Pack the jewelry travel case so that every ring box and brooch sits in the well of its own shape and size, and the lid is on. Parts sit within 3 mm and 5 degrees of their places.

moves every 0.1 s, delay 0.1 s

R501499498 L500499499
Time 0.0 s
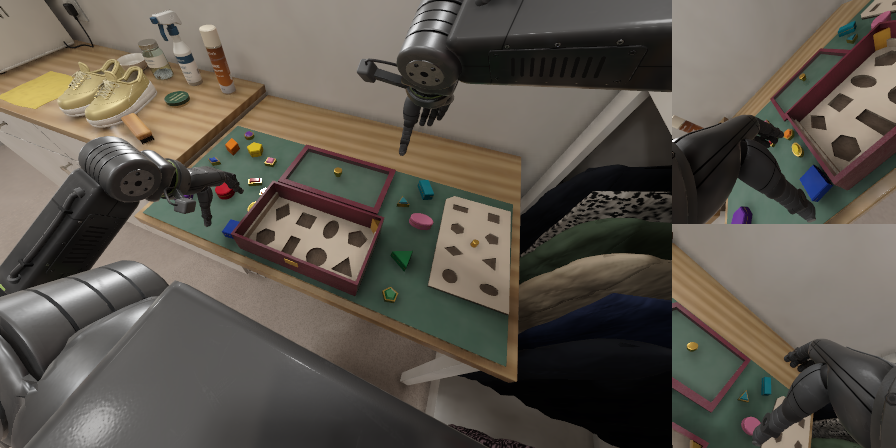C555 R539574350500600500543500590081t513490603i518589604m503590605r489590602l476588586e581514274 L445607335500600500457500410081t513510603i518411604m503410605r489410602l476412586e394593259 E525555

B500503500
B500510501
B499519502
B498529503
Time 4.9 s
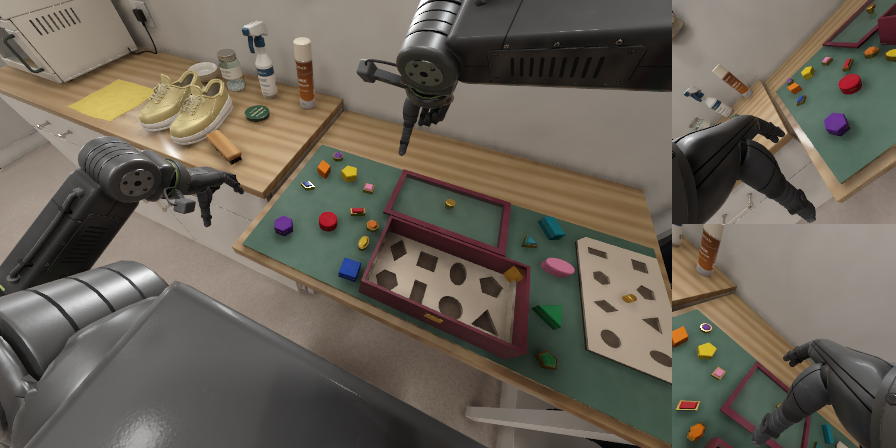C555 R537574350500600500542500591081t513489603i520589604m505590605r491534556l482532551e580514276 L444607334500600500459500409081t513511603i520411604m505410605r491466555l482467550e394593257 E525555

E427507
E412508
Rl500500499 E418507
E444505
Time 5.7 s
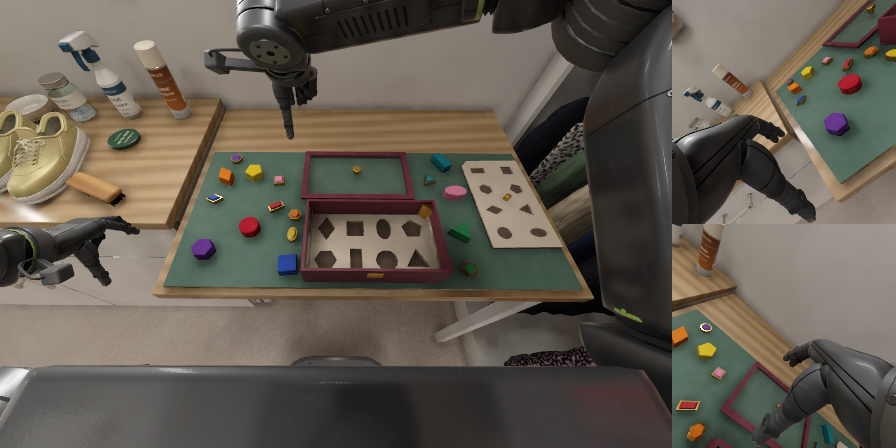C557 R485573353500600500500500600081t513489603i520589604m505590605r491534556l482533550e555513304 L407607299500600500500500400081t513511603i520411604m505410605r491466555l482467550e393593209 E500557

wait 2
R514499503500503500500t500502501i500495501m500498500 L504499501500503501500t500498501i500505501m500502500e495494502
R529499508500507500500t500507501i500490501m500492500 L508499503499507501500t500493501i500511501m500508500e490488503
R549499515500512500500t500511501i500486501m500488500 L511499505499510502500t500489501i500514501m500512500e487484507
R564499521500516500500t500512501i500488500m500488500 L512499507499511502500t500488501i500510500m500512500e486481508
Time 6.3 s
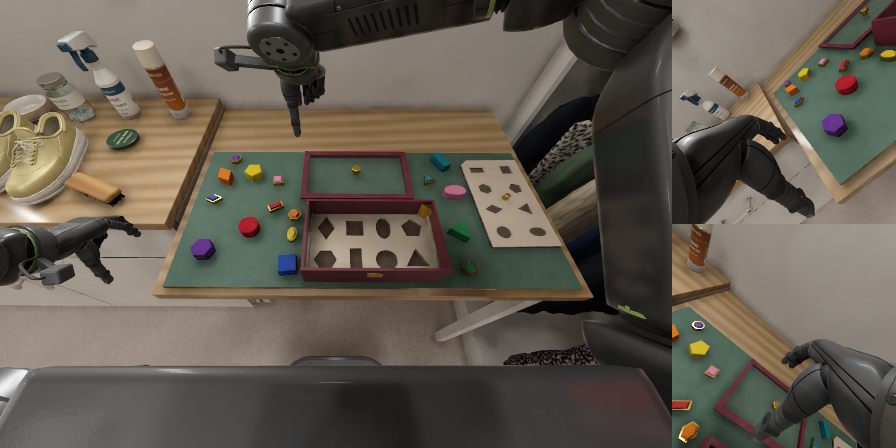C557 R492573356500600500506500600071t513496604i520578606m505582605r491534556l482533550e561513304 L409607300499600499494499400071t513504604i520422606m505418605r491466555l482467550e391590210 E500557

R573499524500518500500t500512500i500489500m500488500 L515500509499514502500t500495500i500504500m500505500e483476511
R577499525500519500500t500512500i500490500m500488500 L517500511499517502500t500495500i500502500m500505500e481471515
R578500525500519500500t500511500i500496500m500490500 L520502512498520503500t500499500i500499500m500501500e480472520
R578500525500519500500t500504500i500496500m500495500 L521502513499521503500t500490500i500505500m500505500l501500499e483475525
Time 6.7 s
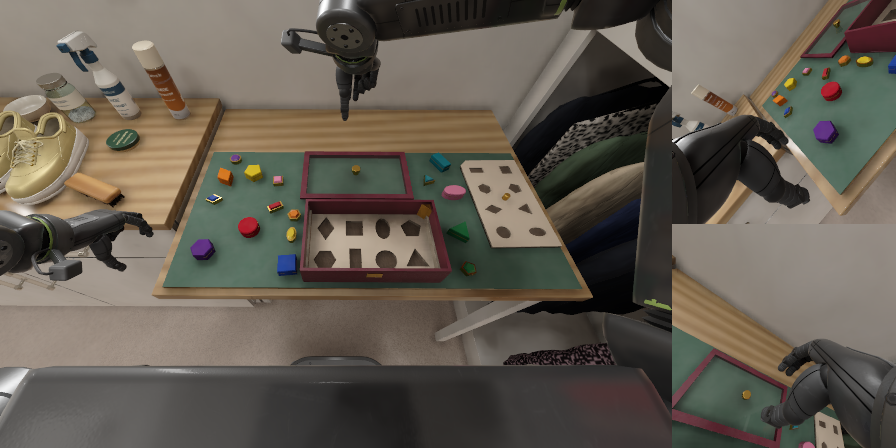C557 R517573365499600500527500596043t513511605i520566606m505567605r491534556l482533550e574514302 L413607304496600497476496403058t513496605i520426606m505425605r491466555l482467550e385581215 E500557

R579500525500520499500t500503500m500497500 L522503513499522504500t500499500i500501500m500502500l501500500
R580500525500520499500t500503499i500497499m500498499r500500499 L522504513499522504500t500493500i500503500m500504500
R579501525500520499500t501514498i500492499m500492498r500500498l500501498e526509494 L522506512499522504500t500502500i500498500m500499500e489481529
R579504525501520499500t500502500i500499500m500499500r501500500l501500500e522510496 L521508512500522504500m500499500
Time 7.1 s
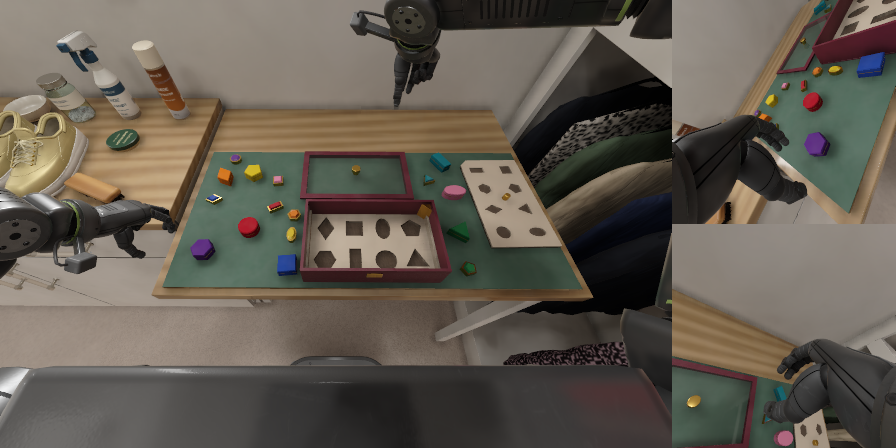C557 R543574374499600499549501587032t513517604i520562605m505562604r491534555l482533549e586516299 L420609309490599497452493413050t513491605i520429606m505429605r491466555l482467550e379573224 E500557

R575514524501520499500t500497501i500502501m500502501r500500501l500500501e517515500 L520510511500522503500
R571527523501520499500t499494501i500504500e513521504 L518511511500521503500
R561545519500519500500e506528511 L515513509500520503500
R550558516500519500500 L512514507501518503500
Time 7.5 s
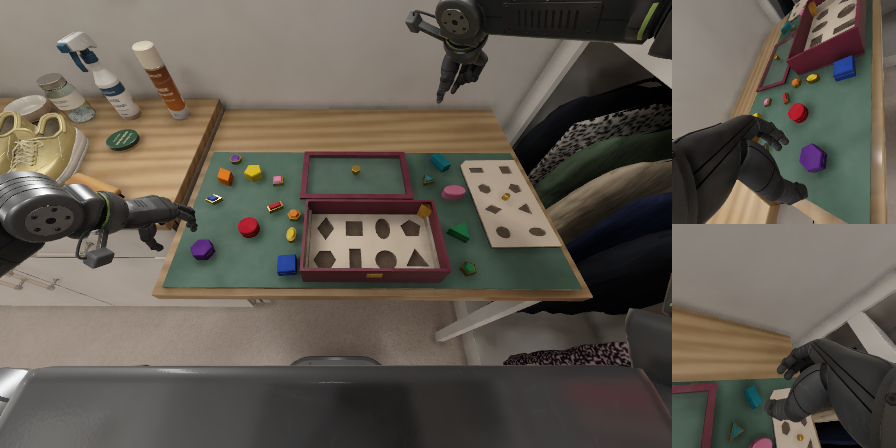C557 R567582382500600499568501574036t513515605i520564605m505564605r492534556l482533550e591523300 L426613313486599500432490427054t513494605i520427606m505427605r491466555l482467550e376565234 E500557

R536568511501519499500 L509514504501516503500
R525573507501519499500 L506514502501514502500
R515570504501517499500e483540519 L504512501501512502500
R508563501501515500500e482538517 L502511500501510501500
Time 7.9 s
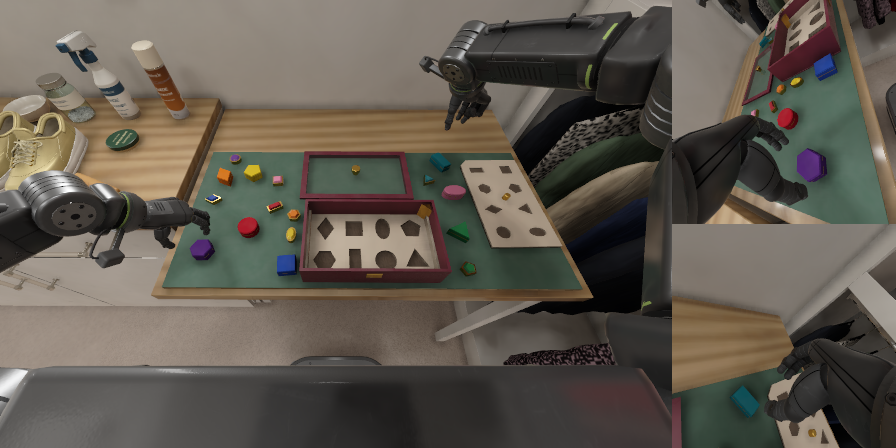C557 R578605385500600499582501557037t512515605i520564605m505564605r491534556l482533550e588536306 L428618314483598504420488440054t513494605i520427606m505427605r491466555l482467550e376558240 E500557

R503550500501512500500e483532513 L501509499501508501500
R501539499501509500500e487528509 L501508499500505501500
R500524499e492521506 L501505498500503501500
Re495511503
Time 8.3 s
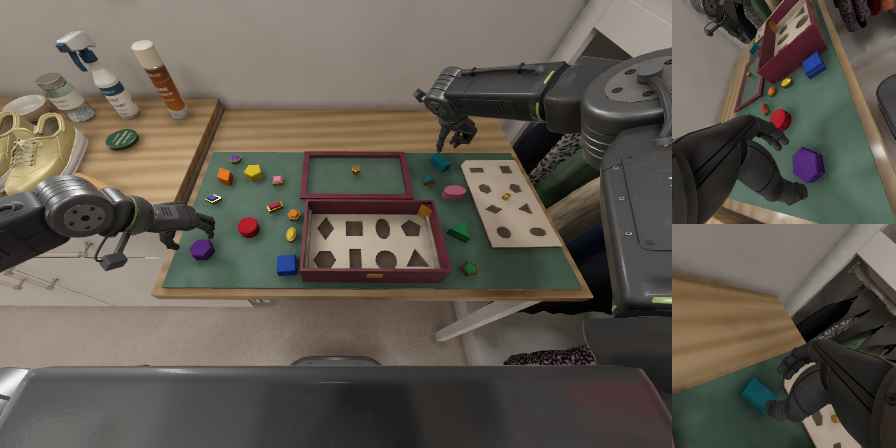C557 R579619386500600500588500547037t512515605i520564605m505564605r491534556l482533550e584545309 L429621315482598505416488446054t513494605i520427606m505427605r491466555l482467550e376556242 E500557

hold
hold
L500499499
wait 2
R501500498
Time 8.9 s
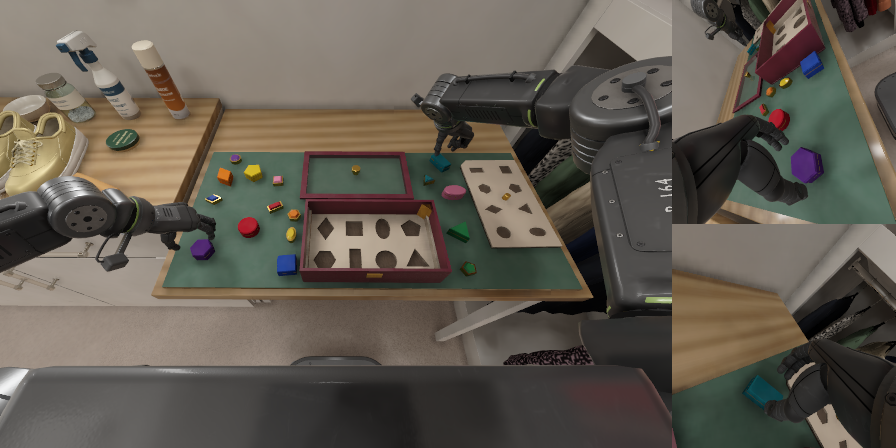C557 R578620386500600500588500547037t512515605i520564605m505564605r491534556l482533550e584546309 L429621315482598505416488447054t513494605i520427606m505427605r491466555l482467550e376555242 E500557

R502499497 L501499498
hold
hold
hold
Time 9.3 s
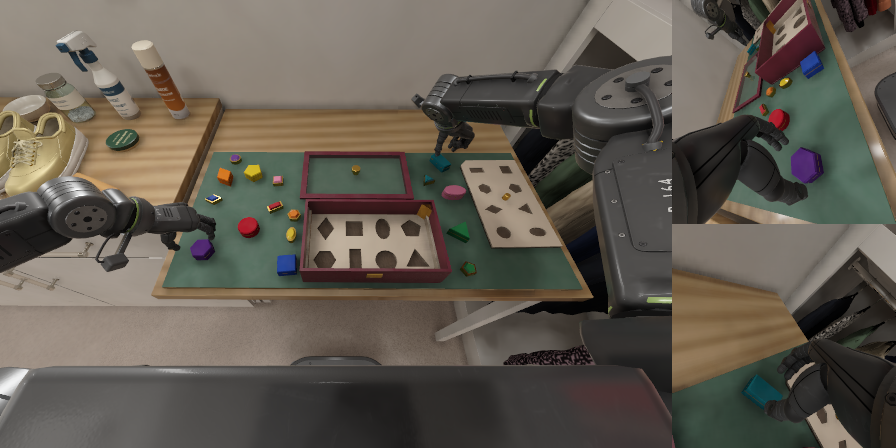C557 R579620385500600500588500547037t512515605i520564605m505564605r491534556l482533550e584545309 L429621314482598505416488447054t513494605i520427606m505427605r491466555l482467550e376556242 E500557

hold
L501508499
L501518499t500498500i500502500m500503500
L501523499500500499500t500496500i500504500m500505500
L501522498m500505500
